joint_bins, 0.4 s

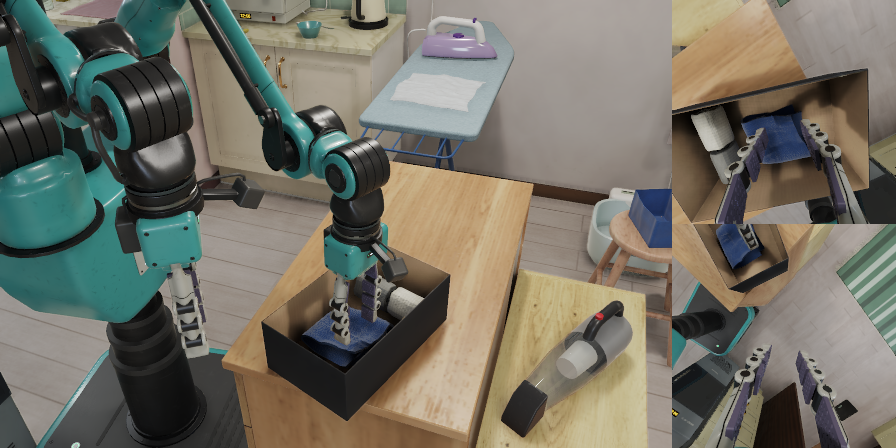R joints 33 11 124 0 90 -59, 400 -421 256, 0 0 -100, 43 -90 0, 39. L joints -37 54 132 2 90 9, 534 -207 82, -2 -2 -100, -47 -88 3, 50. Torso joints 166. Camera 670 -848 715, -20 80 -57, 98 22 -4

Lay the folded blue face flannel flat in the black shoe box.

128 128 128 128 128 128 86 122 132 120 123 130 133 110 128
